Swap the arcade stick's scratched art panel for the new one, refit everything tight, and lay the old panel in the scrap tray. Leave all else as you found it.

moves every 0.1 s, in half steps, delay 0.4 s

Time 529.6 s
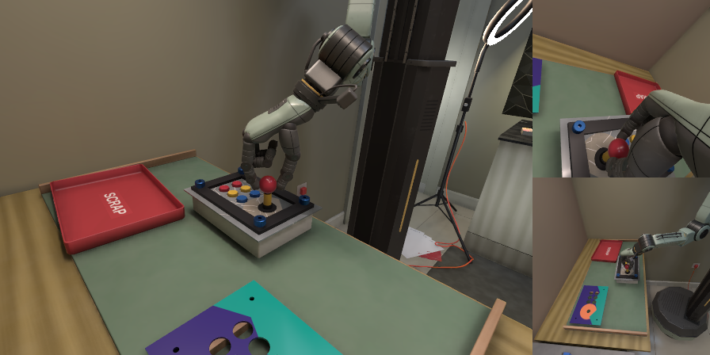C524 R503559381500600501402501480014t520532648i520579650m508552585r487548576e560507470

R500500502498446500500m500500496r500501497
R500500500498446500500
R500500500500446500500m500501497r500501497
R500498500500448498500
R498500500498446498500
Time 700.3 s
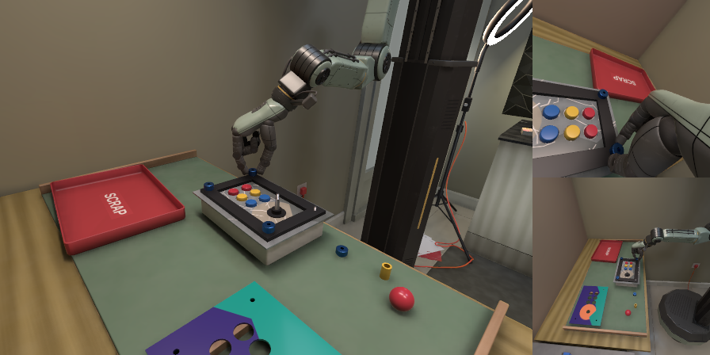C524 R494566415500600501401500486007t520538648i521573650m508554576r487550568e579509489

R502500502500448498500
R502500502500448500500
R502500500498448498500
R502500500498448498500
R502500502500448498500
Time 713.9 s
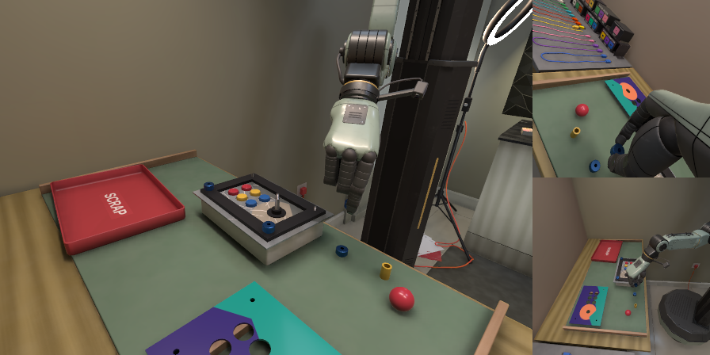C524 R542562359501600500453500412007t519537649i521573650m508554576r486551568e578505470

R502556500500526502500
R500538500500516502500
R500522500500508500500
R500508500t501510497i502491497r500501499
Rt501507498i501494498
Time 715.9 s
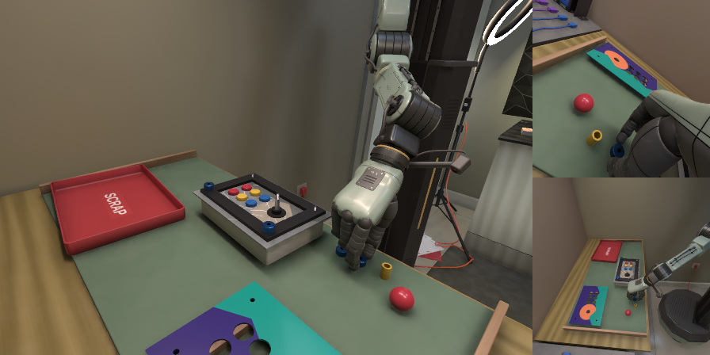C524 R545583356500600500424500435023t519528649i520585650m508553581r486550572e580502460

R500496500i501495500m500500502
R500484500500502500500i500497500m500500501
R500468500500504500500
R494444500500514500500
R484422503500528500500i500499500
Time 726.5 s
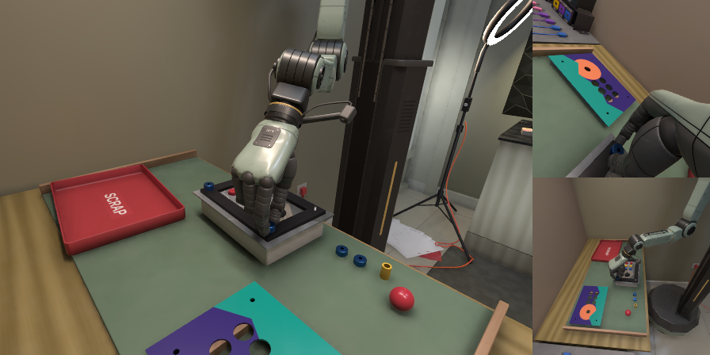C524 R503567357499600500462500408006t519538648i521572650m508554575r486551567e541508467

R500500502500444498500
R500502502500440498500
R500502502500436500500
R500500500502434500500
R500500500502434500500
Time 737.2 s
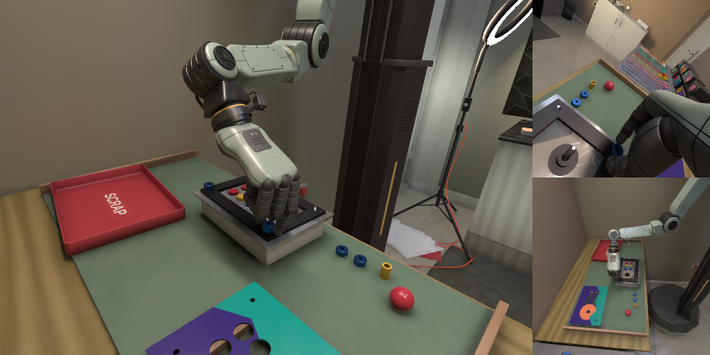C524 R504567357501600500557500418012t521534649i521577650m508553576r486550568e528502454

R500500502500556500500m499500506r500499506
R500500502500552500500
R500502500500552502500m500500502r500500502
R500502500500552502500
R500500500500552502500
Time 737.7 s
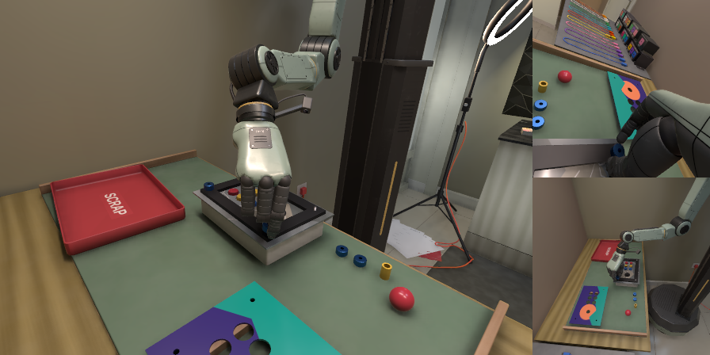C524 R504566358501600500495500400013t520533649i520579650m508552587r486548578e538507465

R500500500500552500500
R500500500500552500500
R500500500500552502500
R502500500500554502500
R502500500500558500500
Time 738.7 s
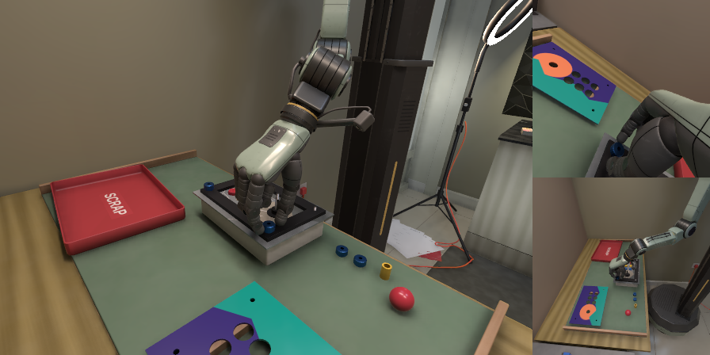C524 R504567358500600500411500454013t520533649i520579650m508552589r486548580e544506460

R500500500502576498500
R500500500502576498500
R500500500502572500500
R500500500502566498500
R500498500502546498500
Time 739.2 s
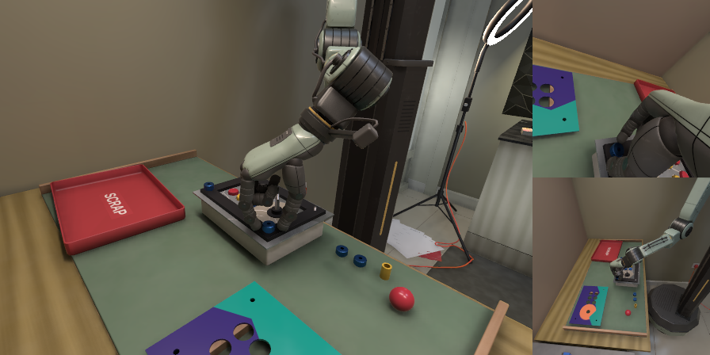C524 R504567358500600499402500522013t520533649i520579650m508552589r486548580e544498441

hold
hold
hold
Rt500501500
Rt500505500i501496500
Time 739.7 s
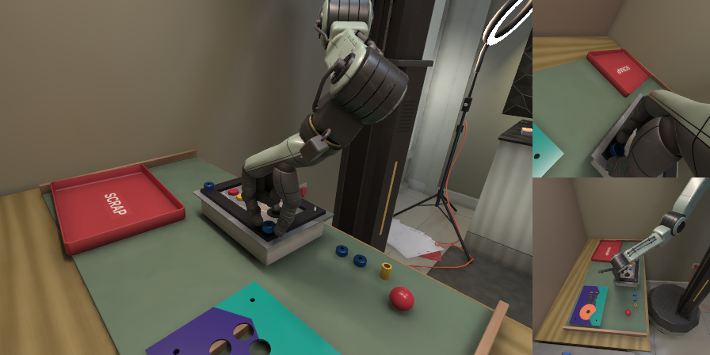C524 R504567357499600500424500565013t520533649i520579650m508552589r486548580e541486423

R500500500500498500500t500506500
R500500500500496500500i500496500
R500500500500492500500i499500500
R500500500500486500500t500504499i500496499r500500499
R500500502500478500500t500508498i501492498m500500497r500500497
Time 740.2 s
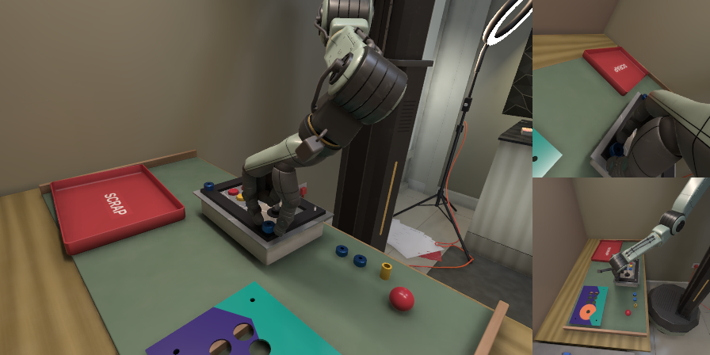C524 R504566357500600500423500564009t520537649i521576650m508552589r486548580e541487423

R500500500500470500500t501511497i502489497m500500496r500500496
R500500500500460500500t500511497i502489497
R500500502498450500500t500509497i502491497m500500496r500500497
R500500502498442500500t500507498i501493498m500500496r500500497
R500500500500436500500t500508498i501492498m500500496r500500497
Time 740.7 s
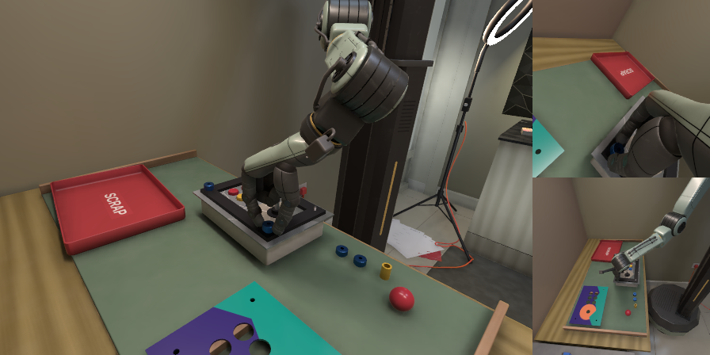C524 R504567357500600500415500553006t520539649i521575650m508552588r486548578e542491429

R500500500500434500500t500510497i501491497m500500496r500501497
R500500500498434500500t500511497i502489497m500500496r500501497
R500500500498434500500r500501497
R500500500498434500500m500501497r500501497
R500500500498436500500
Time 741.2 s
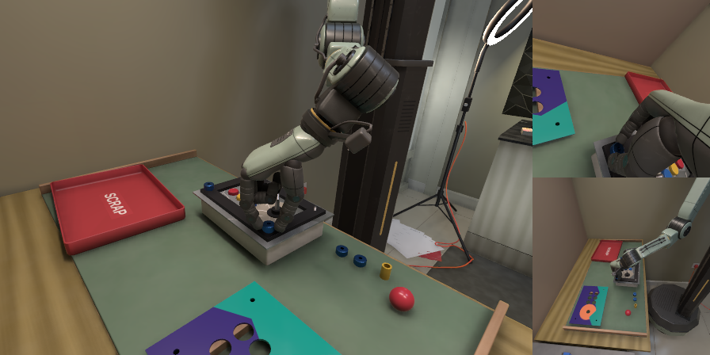C524 R504566357500600501400500502006t520539649i521575650m508552582r486548573e544502448

R500500500498440500500m500501498r500501498
R500500500498442500500
R500500500500444500500
R500500500500446500500m500501499r500501499
R500500500500448498500
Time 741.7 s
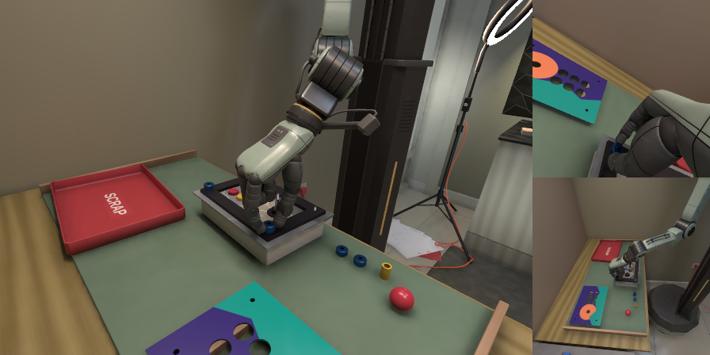C524 R504566357500600500422500438006t520539649i522574650m509553577r486550569e544507464

R500500500500448498500
R500500500500448500500
R500500500498448500500
R500500498500448498500
R500500498500446498500
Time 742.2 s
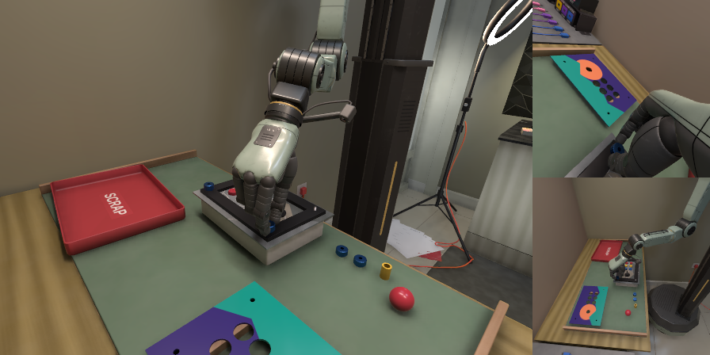C524 R504566358500600501458501409007t520539649i522574650m509554575r486551567e541508467

R500500498500444500500
R500500500500440500500t502513496i501490497
R500500500500436500500
R500500498502434500500
R502500500502434498500
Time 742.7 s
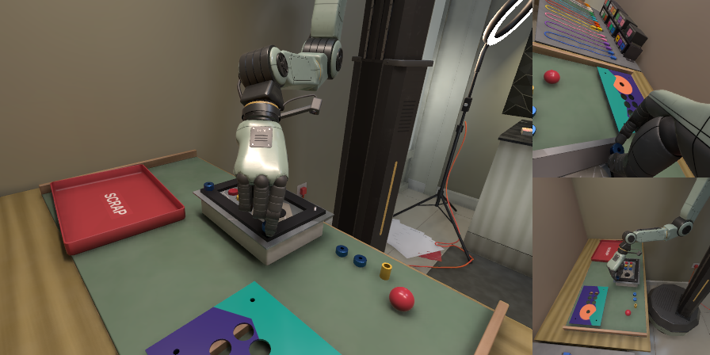C524 R504566358500600500508500400007t520538649i522574650m509554575r486551567e535506463

R502500500502432498500t499512496
R502500500502432500500
R502500500502434500500
R502500500502440500500
R502498500502450500500
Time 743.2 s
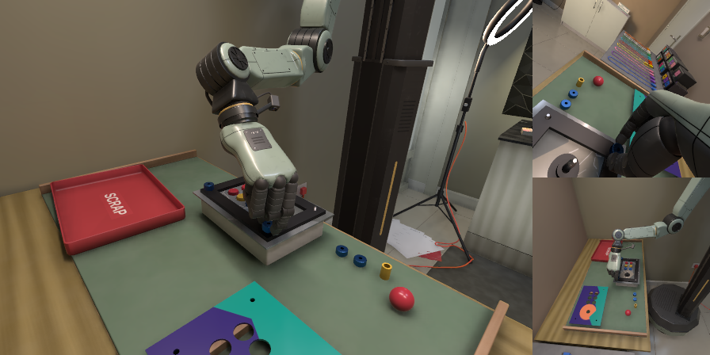C524 R503566358500600499565500424007t521538649i521574650m509554575r486551567e524499448

R502498500502466500500
R502500500502484500500
hold
hold
hold
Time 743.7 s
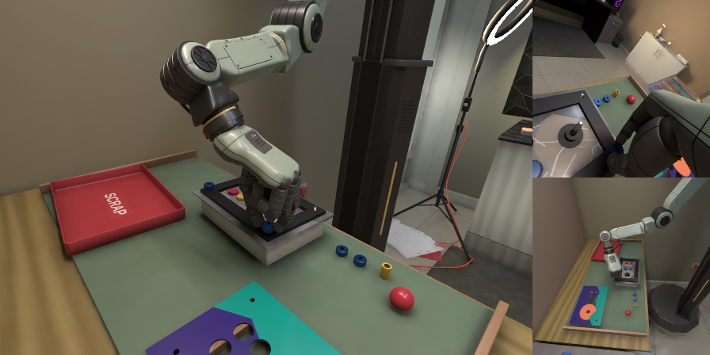C524 R503566357500600499595500469007t521538648i521573650m509554575r486551567e516487433

R502500500502502500500t499507498i501495498
R502500500502506500500t500501500i500499500
R502500500500512500500t500499500i500501500
R502498500500522500500
R500500502500542500500t500500499i500501500
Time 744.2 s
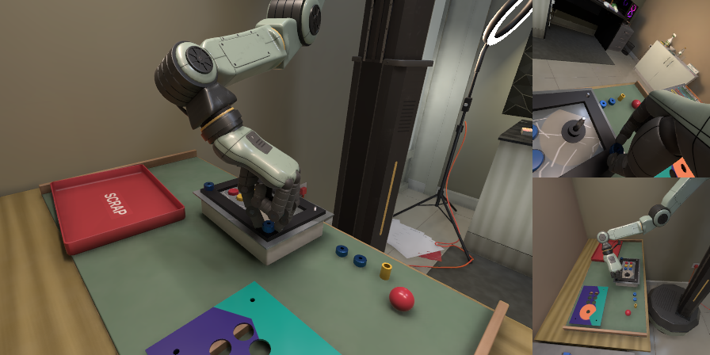C524 R503566357500600500596500472007t521538648i521573650m509554575r486551567e515486432

R500502502500560500500t500500499i500502500
R500502502500570500500t500499500
R500500502500574502500t500499500
R500500502500574502500
R500500500500570500500i500501500m500499505r500498505
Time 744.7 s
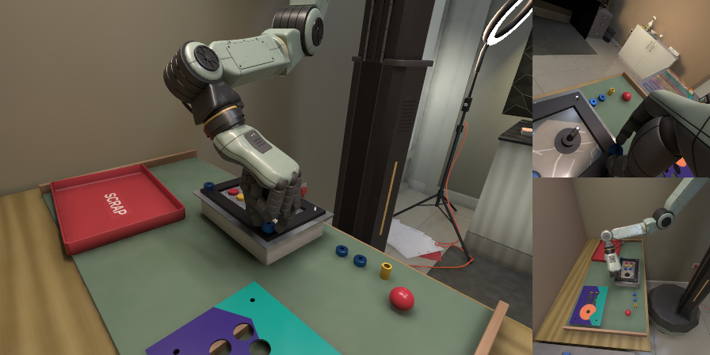C524 R504566357500600500582500443011t521535648i521575650m509554575r486551567e520495442

R500502500498564500500t499499500i499502500m500498509r500499506
R500502500498562502500m499499510r500500508
R500502502500560502500m499499507r500499507
R500500500500554502500m499500506r500499506
R500500500500552502500m500500503r500498504
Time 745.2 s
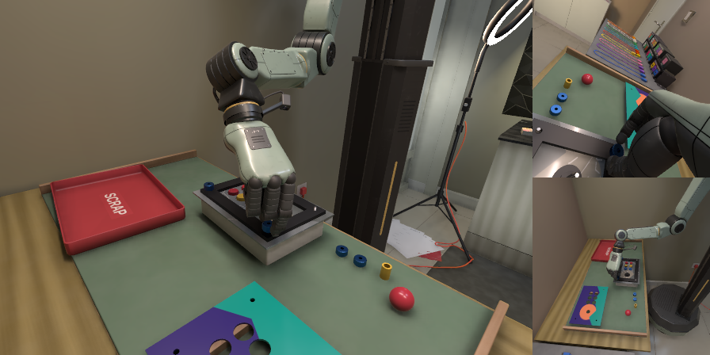C524 R504566357501600500522500403012t521534648i521578650m509553582r486550572e532505459

R500500500500552502500m500500503
R500502500500552500500
R500500500500552500500
R502500502500552502500
R502500500500550502500
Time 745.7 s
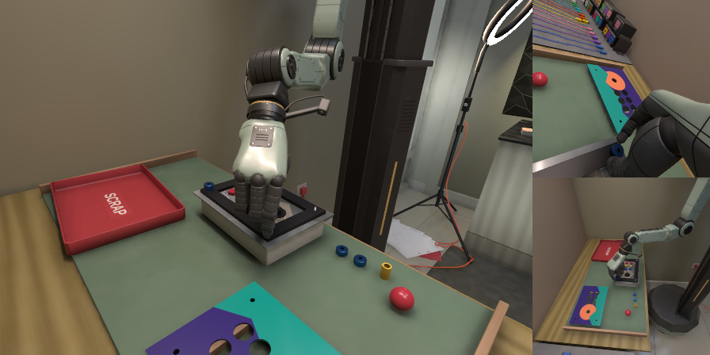C524 R504566357500600500470500405013t520534648i520579650m508552589r486548579e540507467

R500500500500552500500
R500500500500556500500
R500502500500558500500
R500500498502558500500
R500500500502562500500
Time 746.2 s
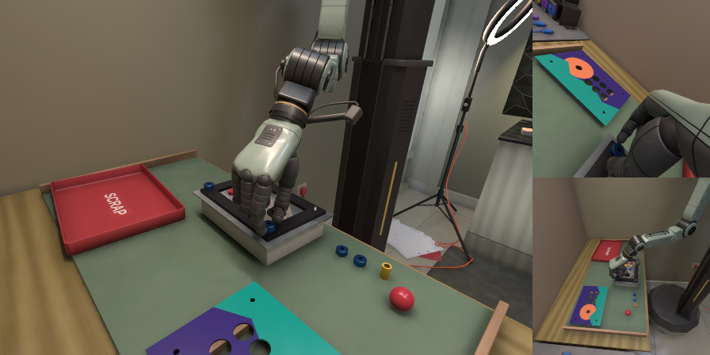C524 R504566358500600500431500427013t520534648i520579650m508552589r486548579e543508466

R500500498502568500500
R502500498502572500500
R502500498502574500500
R500500500502576500500
R500500500502576500500
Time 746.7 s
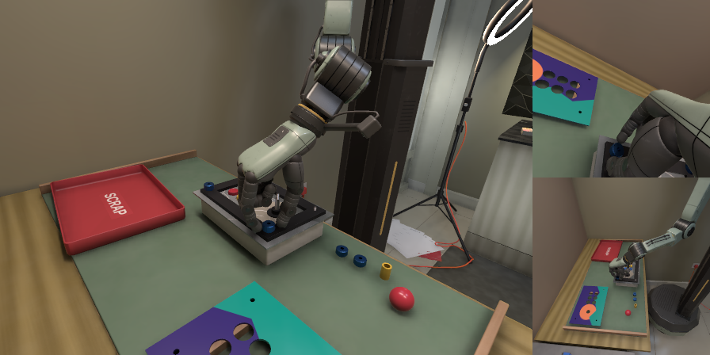C524 R503566357500600499401500485013t520534648i520579650m508552589r486548579e544504454

R500500500502572498500
R500498500502566498500
R500498500502546500500
R500498502
R500498502500504498500
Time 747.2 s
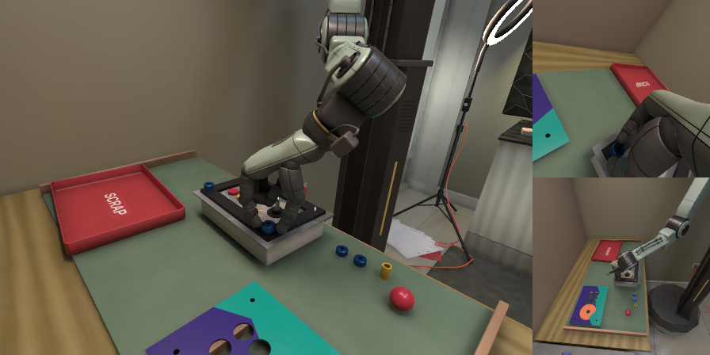C524 R504567357500600499412500548013t520534648i520579650m508552589r486548579e543492431

hold
Ri500501500
R500502500t499503500i500497500
R500502500500498500500t499504500
R500500500500496500500i500496500
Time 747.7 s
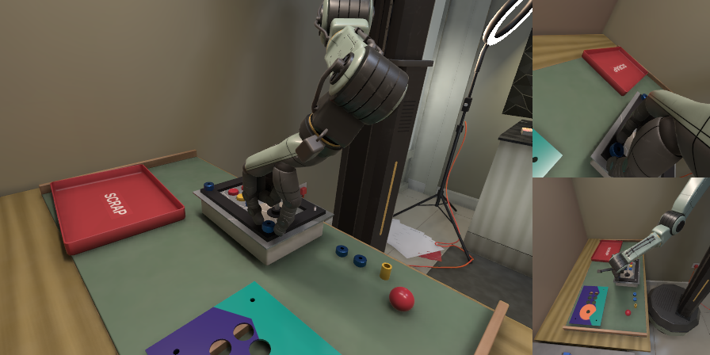C524 R504566358500600500424500565013t520534648i520579650m508552589r486548579e541486423

R500500500500496500500t500503500i500496500
R500500500500494500500t500503500i500496500
R500500500500488500500t500501500i500501500
R500500500500480500500t501503499i501496499m500500499
R502500500500472500500t501507498i502491497m500500497r500500497
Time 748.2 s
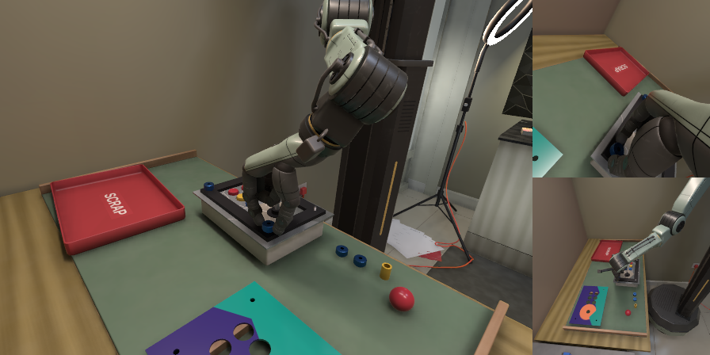C524 R504566357500600500422500563008t519537648i521576650m508552589r486548579e541487424

R500500502500462500500t501511497i502487496m500500496r500500496
R500500502500454500500m500500496
R500500500500446500500t500511497m500500496r500500497
R502500500498438500500m500500496r500500497
R502500502498434500500m500500496r500500497
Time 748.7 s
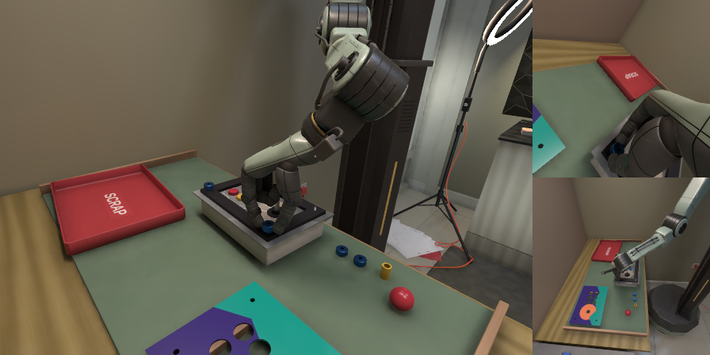C524 R503566357500600500408500540006t520539648i521574650m508552586r486548576e543493432

R500500502498432500500i502488497m500500496r500501497
R500500502498434500500m500500496r500501497
R500500502500434500500
R500500500500434500500m500500497r500501497
R500500500498438500500
